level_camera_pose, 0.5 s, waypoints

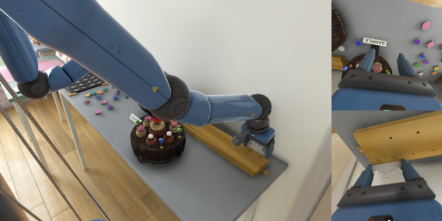R 322 565 613, 26 94 22, -64 0 77, 76. L -197 473 888, 5 100 4, -64 0 77, 63. Camera 620, -1 54 84, 100 2 0
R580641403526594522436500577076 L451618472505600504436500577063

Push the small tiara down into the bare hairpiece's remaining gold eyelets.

R578631404526594522436500577070 L451618472505600505436500577063
